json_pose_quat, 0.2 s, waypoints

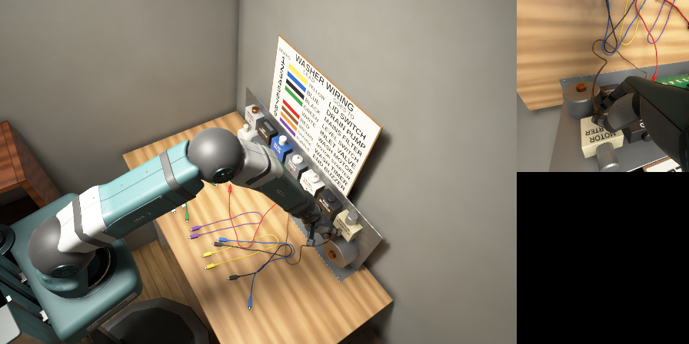R 659 -274 186, 60 -67 -44, 2 56 -83, 0, tips 16 35 124, 16 56 125, 7 45 64. Base. Camera 111 -424 1134, 44 40 -80, 73 -68 7
{"arm": {"position": [0.659, -0.274, 0.186], "rotation": [0.284, -0.142, 0.837, -0.446], "gripper": 0.000, "thumb": [0.016, 0.035, 0.124], "index": [0.016, 0.056, 0.125], "middle": [0.007, 0.045, 0.064]}, "base": [0.000, 0.000, 0.000]}

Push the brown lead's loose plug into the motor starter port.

{"arm": {"position": [0.668, -0.276, 0.187], "thumb": [0.018, 0.059, 0.114], "index": [0.021, 0.031, 0.113], "middle": [0.007, 0.045, 0.063]}}
